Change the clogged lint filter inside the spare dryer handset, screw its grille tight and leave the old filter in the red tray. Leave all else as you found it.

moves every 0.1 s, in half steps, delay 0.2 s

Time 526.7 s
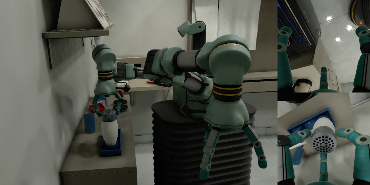C516 R464594506500600500418500442066t500459646i536521646m465520646e470563570 L545581389500600500477500597142t500582647i571459647m429459647e515535450

R503498504
hold
Rt500503500i497498500m503498500
R503498504t500504500i496498500m504498500
R505500503500498500500i496498500
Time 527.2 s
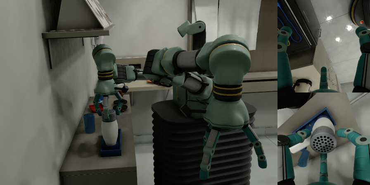C516 R464594506500600500413500451066t500459646i536521646m465520646e470564569 L545581389500600500477500597142t500582647i571459647m429459647e515535450

R507500503t500504500i496498500m504498500
R507500503500496500500t500504500i496497500m504498500
Ri496497500m504498500
R503498504498494500500t500499500i499500500m500499500
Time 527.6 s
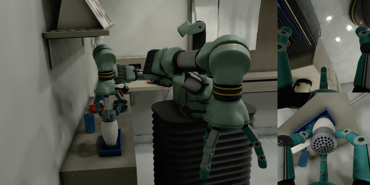C516 R465594506500600500413500450057t500464646i531518647m469518646e470565569 L545581389500600500477500597142t500582647i571459647m429459647e515535450

R503498504498490500500t500511497i485491495m515491495
R503500504500480500500t500524491i470482485m530482485
R503498504500460500500t500533485i461477475m540478475e501486504
R501498504500436500500e501472506
